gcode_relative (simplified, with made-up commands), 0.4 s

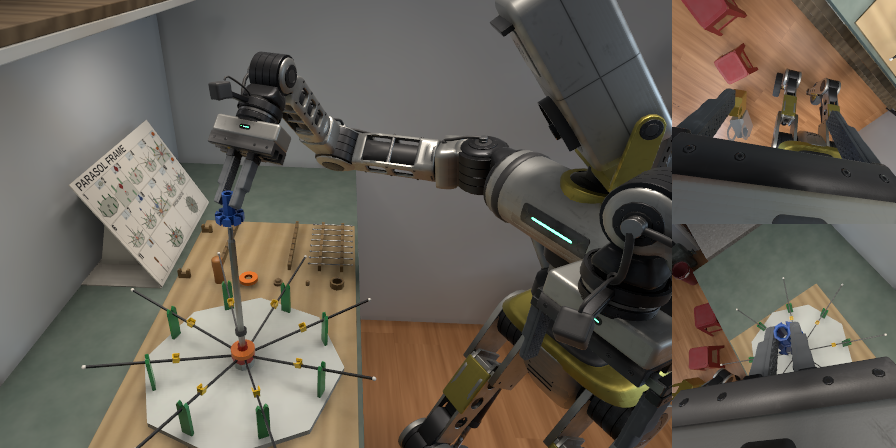R 524 -240 374, 51 44 -74, 65 -76 0, 16. L 282 198 322, 0 0 -100, 0 -100 0, 110. Base. Camera 650 372 701, -38 -77 -52, -90 43 3

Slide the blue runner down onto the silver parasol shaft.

T1 G91 G1 X1.4 Y-2.4 Z-14.7 A0.0 B0.0 C0.0 S8.0
